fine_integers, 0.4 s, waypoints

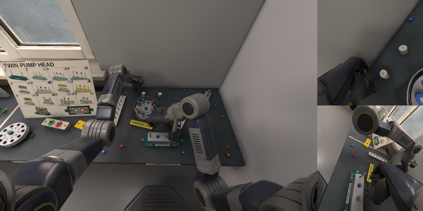R 382 3 118, 0 0 -100, 40 91 0, 5, tips 17 33 106, 18 62 108, 7 44 74, -10 40 66, -22 39 59. L 710 131 32, -1 0 -100, -92 40 1, 12, tips 18 -28 107, 17 -66 108, 6 -43 74, -10 -40 66, -22 -39 60. Base. Head 0 52. Camera 109 0 635, 61 0 -79, 0 -100 0
38173,267,11790,-6484,-30711,-2,499,1706,3256,10593,1805,6154,10771,664,4356,7352,-977,4046,6588,-2154,3929,5932,71006,13109,3238,17201,-26149,-103,1153,1752,-2820,10677,1750,-6627,10789,575,-4320,7396,-997,-4010,6639,-2159,-3907,5988,0,0,0,10,9066

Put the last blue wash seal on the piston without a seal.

38173,264,11782,-6484,-30710,-9,517,1714,3279,10598,1756,6063,10779,662,4364,7371,-978,4045,6594,-2133,3931,5944,70966,13318,-93,17119,-26276,-33,1192,1724,-2724,10684,1725,-6556,10791,568,-4324,7410,-983,-4024,6587,-2117,-3890,5960,-11,6,0,16,9066
